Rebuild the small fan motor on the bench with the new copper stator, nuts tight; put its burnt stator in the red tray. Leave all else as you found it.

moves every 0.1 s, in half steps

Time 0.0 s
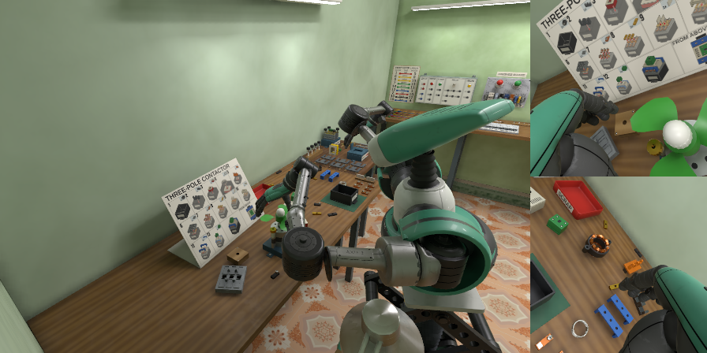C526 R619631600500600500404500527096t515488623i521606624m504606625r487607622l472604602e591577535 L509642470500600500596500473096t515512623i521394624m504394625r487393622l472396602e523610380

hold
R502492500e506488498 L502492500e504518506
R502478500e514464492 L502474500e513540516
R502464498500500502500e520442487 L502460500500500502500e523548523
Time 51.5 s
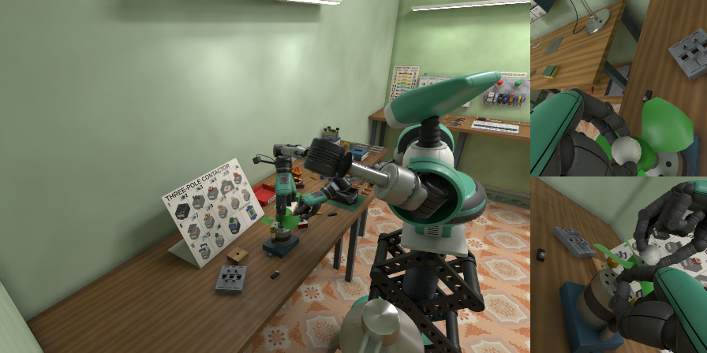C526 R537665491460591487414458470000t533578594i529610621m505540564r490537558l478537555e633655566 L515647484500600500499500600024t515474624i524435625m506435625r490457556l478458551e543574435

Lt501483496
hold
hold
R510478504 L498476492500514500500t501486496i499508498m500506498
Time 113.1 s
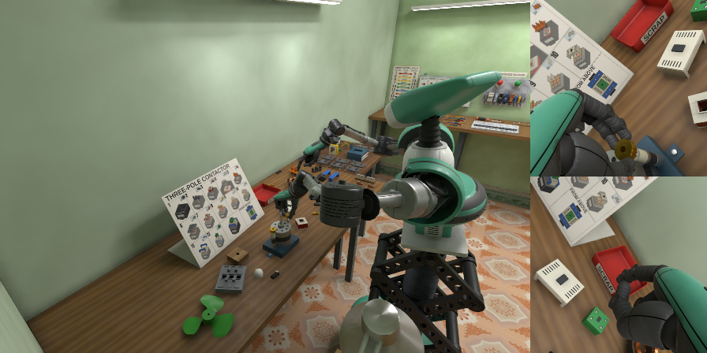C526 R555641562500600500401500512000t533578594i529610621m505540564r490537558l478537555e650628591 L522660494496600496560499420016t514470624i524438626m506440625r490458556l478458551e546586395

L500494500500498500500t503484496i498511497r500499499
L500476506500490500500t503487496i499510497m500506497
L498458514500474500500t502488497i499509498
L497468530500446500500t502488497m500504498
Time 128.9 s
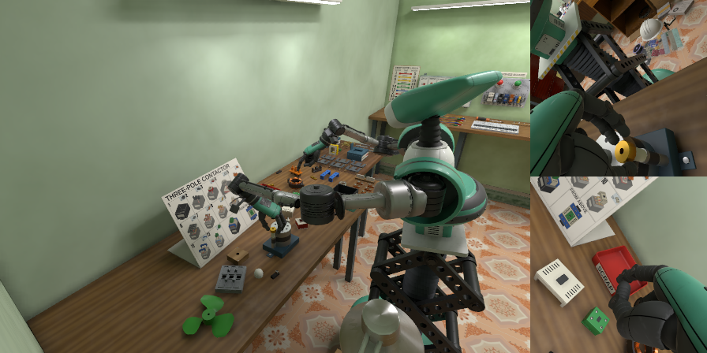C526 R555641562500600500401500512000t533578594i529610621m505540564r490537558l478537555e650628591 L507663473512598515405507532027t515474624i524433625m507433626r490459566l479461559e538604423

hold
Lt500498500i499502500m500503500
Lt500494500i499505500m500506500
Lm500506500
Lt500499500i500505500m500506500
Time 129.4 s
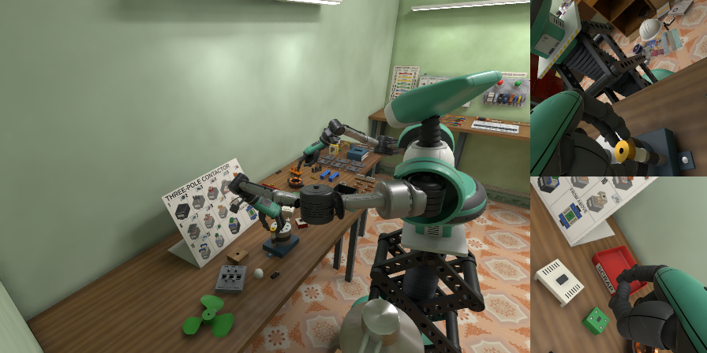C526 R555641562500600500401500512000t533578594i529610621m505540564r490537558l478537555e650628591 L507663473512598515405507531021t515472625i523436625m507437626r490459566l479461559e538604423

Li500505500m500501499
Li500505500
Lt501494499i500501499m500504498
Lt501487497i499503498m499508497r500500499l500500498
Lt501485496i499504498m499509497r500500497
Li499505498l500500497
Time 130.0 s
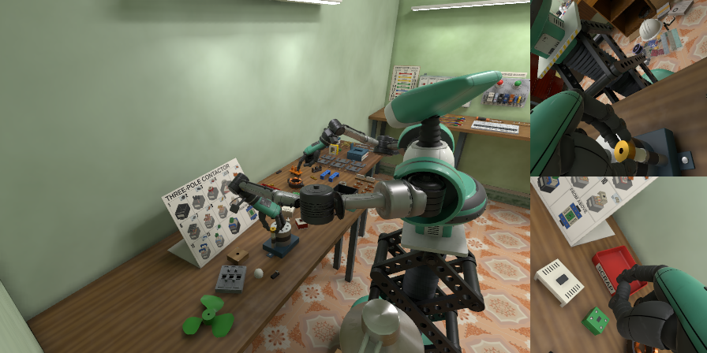C526 R555641562500600500401500512000t533578594i529610621m505540564r490537558l478537555e650628591 L507663473512598515405507531017t515471625i523439625m506438626r490459564l479460558e538604423

L502500500500496500500r500500497
L502500500496464494500i499506498m500509497r500500497l501499498
L500498500492422488500t501486496l501499498e502506456
L500498500489398484500t501485496r500500497l500499498
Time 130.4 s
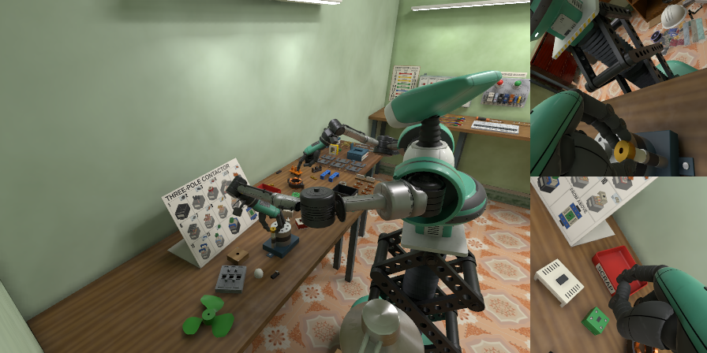C526 R555641562500600500401500512000t533578594i529610621m505540564r490537558l478537555e650628591 L507663473512598514401511505017t514471624i524440625m506438626r490459561l479460555e538605419

L500498500489392482500t502483495i499507498m499510496l500500498
L500498498487390482500t502482495m499512495r500499497l500500498e523502401
L500500498487388482500l500500498
L500498500489388482500t504483495i498508497l500499498e540490395
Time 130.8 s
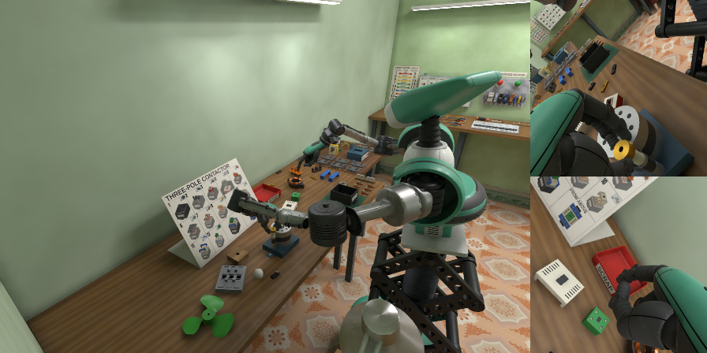C526 R555641562500600500401500512000t533578594i529610621m505540564r490537558l478537555e650628591 L507663473511598514428518433016t513469624i524439625m506438626r491459558l479459553e542605400

L500498500489390482500t504484495i498509497r499499498
L500500498487390482500
L500500498487390482500
L502500498489400484500e542474441
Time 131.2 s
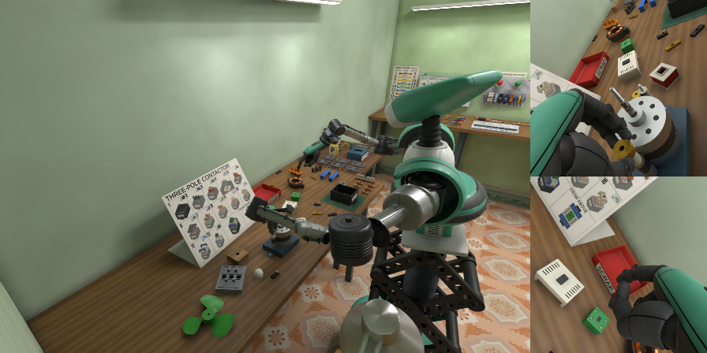C526 R555641562500600500401500512000t533578594i529610621m505540564r490537558l478537555e650628591 L507663473512598513499514401015t514469624i524438625m505439626r490458556l478459551e551603382

L502500498492414488500
L502500498492424490500
L502500498492428490500
L502502498492430488500
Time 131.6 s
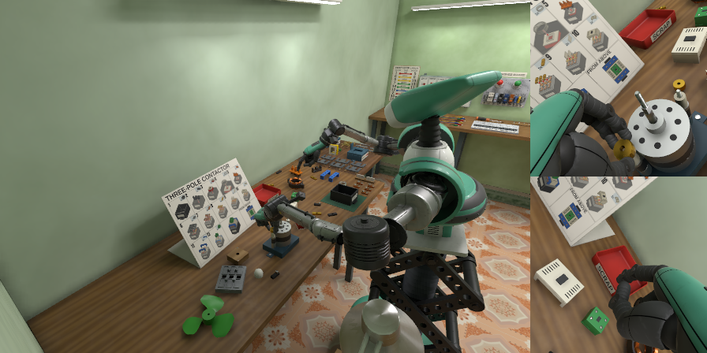C526 R555641562500600500401500512000t533578594i529610621m505540564r490537558l478537555e650628591 L507663473512598515554506416015t515469624i524438625m505439626r490458556l478459551e556599376

L502502498492430488500e498484502
L502502498490422488500
L502502498488414488500t502484495i498510496m501510496r500499500
L502502498486406486500
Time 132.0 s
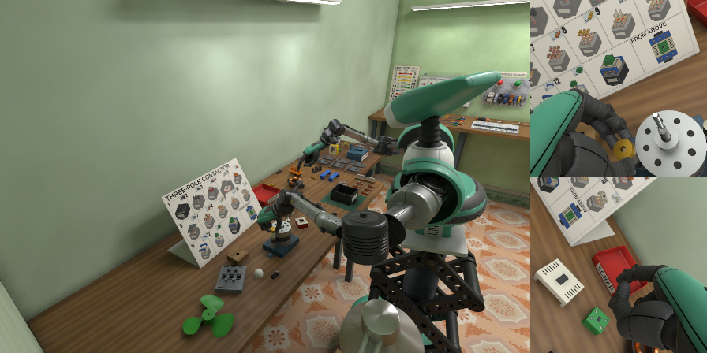C526 R555641562500600500401500512000t533578594i529610621m505540564r490537558l478537555e650628591 L507663474512598516590496457015t515469624i524439625m506439625r490458556l478459551e555596378

L502502498485400484500e456472564
L502502498485394482500m499508497
L502500500485390482500
L502502500485388480500e455484598
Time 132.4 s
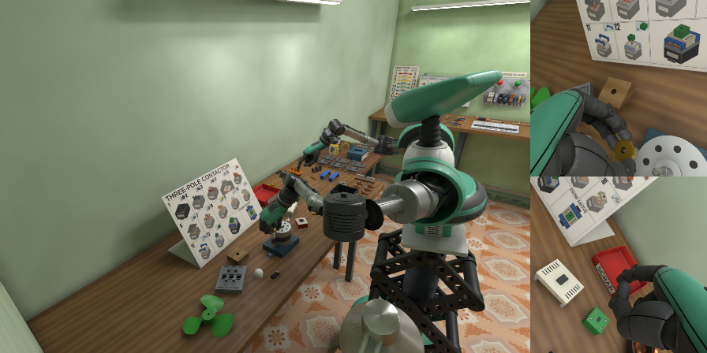C526 R555641562500600500401500512000t533578594i529610621m505540564r490537558l478537555e650628591 L507663473511598516594484530016t515471625i525440624m506440625r490457556l478458551e546591392

L502500500485390480500
L502500500485390480500
L502500500485390480500e479506583
L502500500489408484500t502481494i498507498m501506499
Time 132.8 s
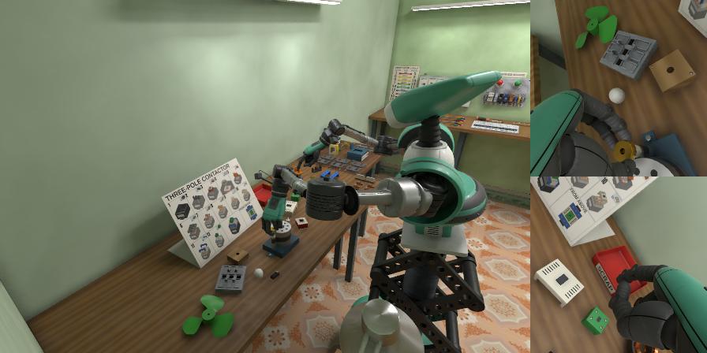C526 R555641562500600500401500512000t533578594i529610621m505540564r490537558l478537555e650628591 L507663473512598515541481589016t515471625i524441624m506441624r490457556l478458551e539591411

L502500500494448490500
L502500500
hold
hold
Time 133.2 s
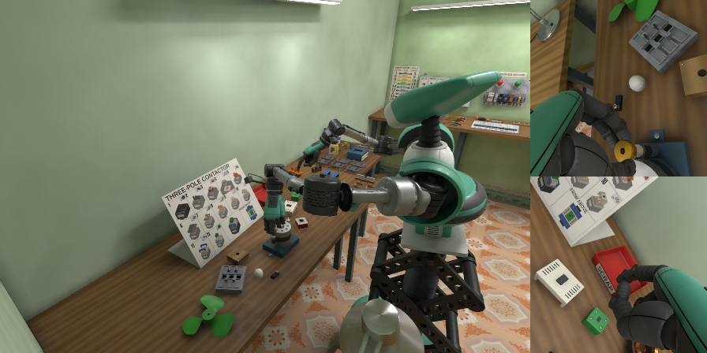C526 R555641562500600500401500512000t533578594i529610621m505540564r490537558l478537555e650628591 L507663473512598514519483597016t515471625i524440624m507440626r490457556l478458551e539592416

L502500500502504500500t501488497i498505499m500504499
L502500500502514502500t500498500i500501500m500501500
L500500500506544508500t500501500i500499500m500499500
L500500500510576512500t499501500i500499500m500498500e512486446
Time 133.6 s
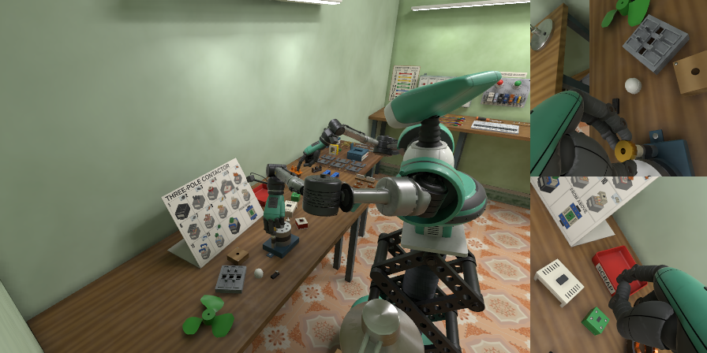C526 R555641562500600500401500512000t533578594i529610621m505540564r490537558l478537555e650628591 L507663473512598514532483593018t515473625i525439625m507440626r490457556l478458551e539591414

L500500500513598516500t499502500i500498500m500497500
L500498500515608518500t500502500i500498500m500497500
L500500500515610518500t500504499i500496499m500496499e533508405
L500498500515610518500t500502499
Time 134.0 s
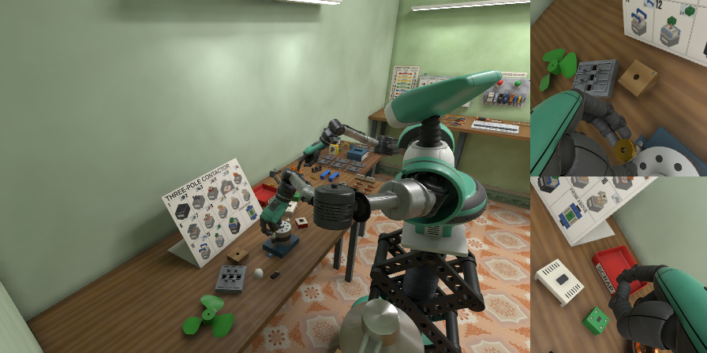C526 R555641562500600500401500512000t533578594i529610621m505540564r490537558l478537555e650628591 L507663473512598515583482553024t515475625i525436625m507436626r490457556l478458551e544591397

L500498500513610518500m500499500e547516406
L500496498515610518500t500499500i500500501m500498500r500501504l500501503
L500498498515604516500t500498500i499500501
L500500498513596516500i499500501r500503504l501503504
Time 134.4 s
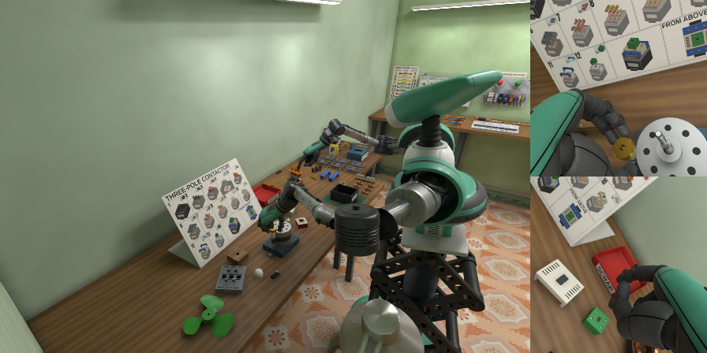C526 R555641561500600500401500512000t533578594i529610621m505540564r490537558l478537555e650628591 L507663473513598514595492469028t515476624i525434625m507433625r490458559l478459554e553595380

L498498500512586514500i499500500r500501505l501501504
L498498500510578512500l501501504
L496498498510572512500t500499500r500499503
L496498498510570512500i500499500r500500502l500500502
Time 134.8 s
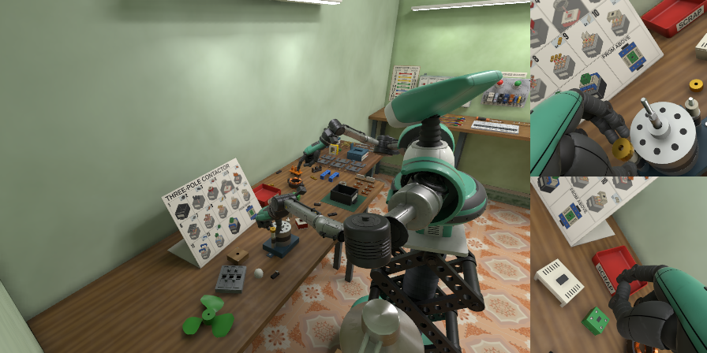C526 R555641562500600500401500512000t533578594i529610621m505540564r490537558l478537555e650628591 L507663473512598514567502426027t515475624i524434625m507432625r490459564l479461558e556598376

L498500498510572512500
L500500500510574512500r500501501
L500498502510582512500
L500498502512594514500
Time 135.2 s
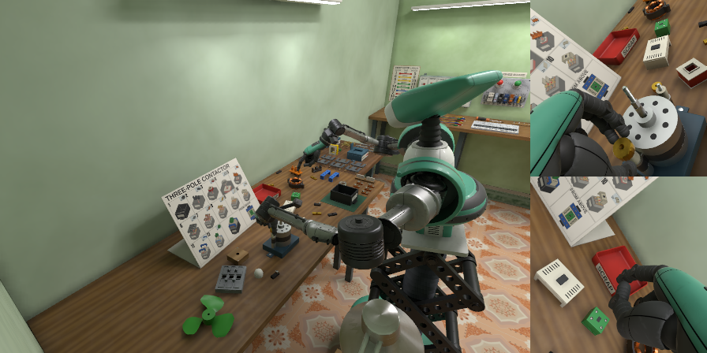C526 R555641561500600500401500512000t533578594i529610621m505540564r490537558l478537555e650628591 L507663473512598514513512402026t515474624i524433625m507432625r490460566l479461559e553601380

L500498502515604518500
L500500502515608518500
L500500502513610518500e451512596
L502500502513612518500
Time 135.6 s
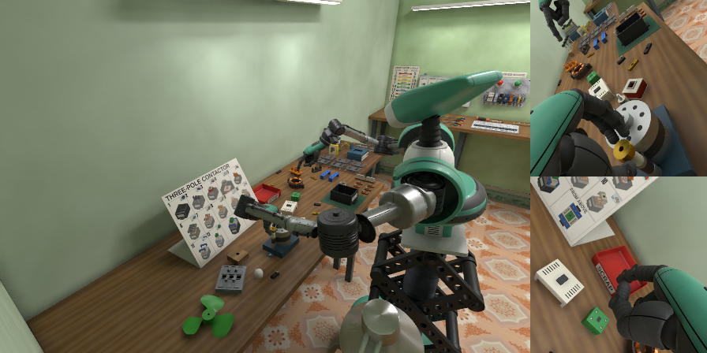C526 R555641561500600500401500512000t533578594i529610621m505540564r490537558l478537555e650628591 L507663473512598515441519422026t515474624i524433625m507432625r490460566l479461559e544605395

L502498500513612518500
L500500500513610520500e474496603
L500500500511610520500
L500500498511612520500
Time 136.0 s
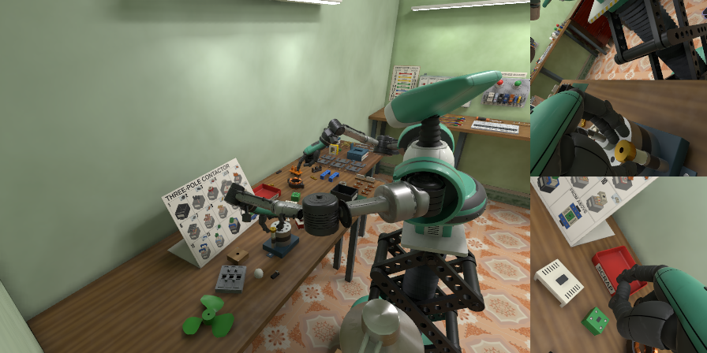C526 R555641562500600500401500512000t533578594i529610621m505540564r490537558l478537555e650628591 L507663473512598517402514489026t515474624i524433625m507432625r490460566l479461559e538605416

L500500498507592516500e494486558
L498498500502550510500
L498498498
hold
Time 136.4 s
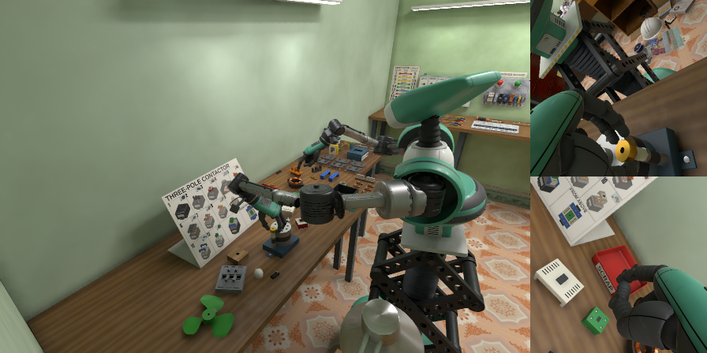C526 R555641562500600500401500512000t533578594i529610621m505540564r490537558l478537555e650628591 L507662474512598515405507531027t515474624i524433625m507432625r490460566l479461559e537603423

hold
L500500500
Lt500498500i500501500m500502500
Lt500495500i500504500m500505500
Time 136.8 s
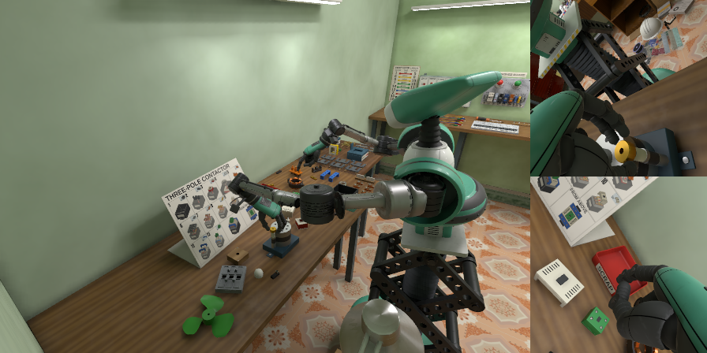C526 R555641562500600500401500512000t533578594i529610621m505540564r490537558l478537555e650628591 L507663473512598515405507531026t515474624i524433625m507433625r490460566l479461559e537603423

hold
Lt500501500i500504500m500505500
Lt500501500i500504500m500505500
Lm499500500
hold
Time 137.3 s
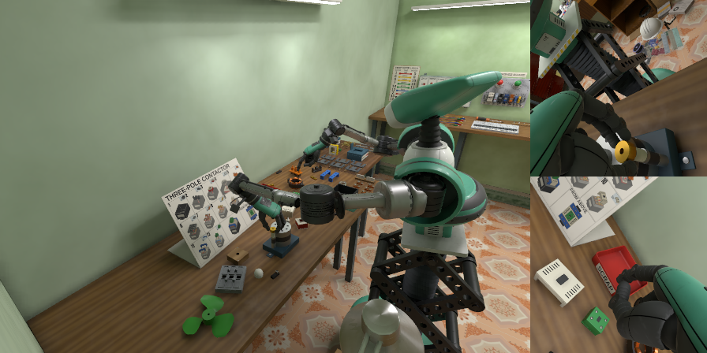C526 R555641562500600500401500512000t533578594i529610621m505540564r490537558l478537555e650628591 L507662473512598515405507531021t515473625i524438625m506437626r490460566l479461559e537603423

Lt501492498m500504498
Lt501487497i499504499m500507498r500500497l500500498
L500498500t501492498i499503499m500505498l501500497
Lt501491498i499504499m500505498r500500497
Lt501490497i499505498m500506497r500500497l501499497
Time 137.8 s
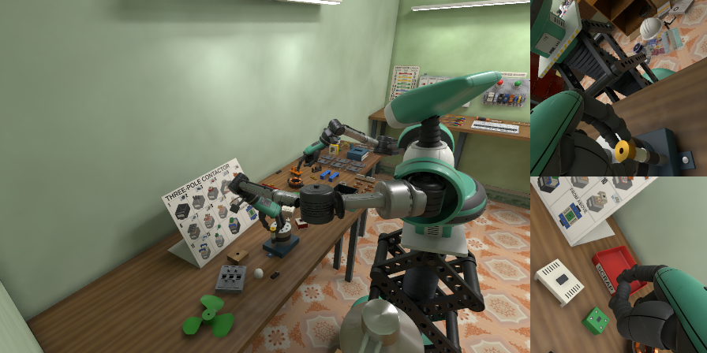C526 R555641562500600500401500512000t533578594i529610621m505540564r490537558l478537555e650628591 L507663473512598515405507531018t515471624i524439625m506438625r490460562l479461556e537603423

L500500500500496500500t501489497r500500497
L500500500496462494500r500500497l500500498
L500498500492420486500r500499497l500500498
L500498498487396482500l500500498e510510430
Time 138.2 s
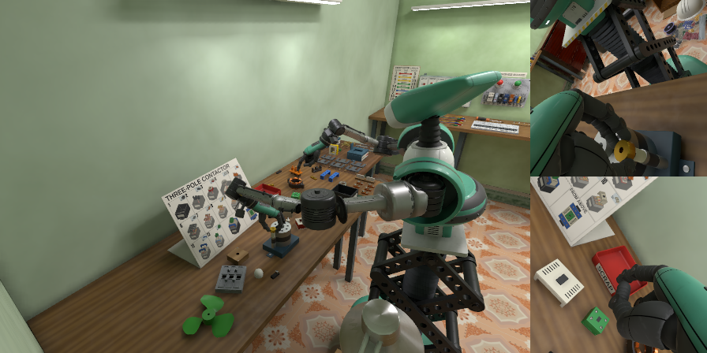C526 R555641562500600500401500512000t533578594i529610621m505540564r490537558l478537555e650628591 L507663473512598515401511504017t515470624i524439625m506438625r490460559l479460554e538605419

L500498498487390482500t501489497m499507497r500499498l500499498
L500498498487388482500t502487497i499506498m499508497e524498397
L500498498489388482500t503486496i499507497m500510496r500499499l500499499
L500498500489390482500t503486496i498508497l500499499
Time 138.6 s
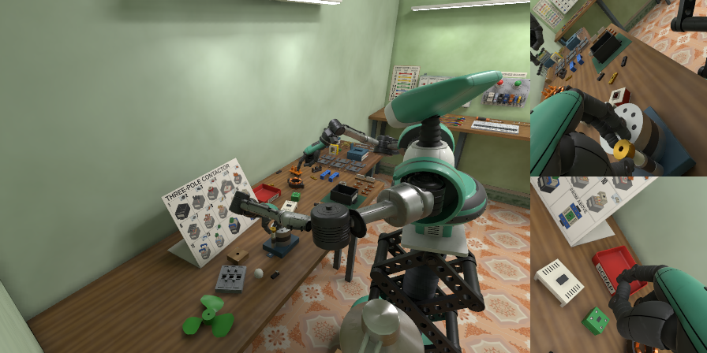C526 R555641562500600500401500512000t533578594i529610621m505540564r490537558l478537555e650628591 L507663473512598514437518425016t514469624i524438625m506438625r490459557l478459552e542605400

L502498500489390482500m500510496r499499499e547486400
L502498498487390482500r499499499
L500498498487390482500
L500500498490402486500e542478443
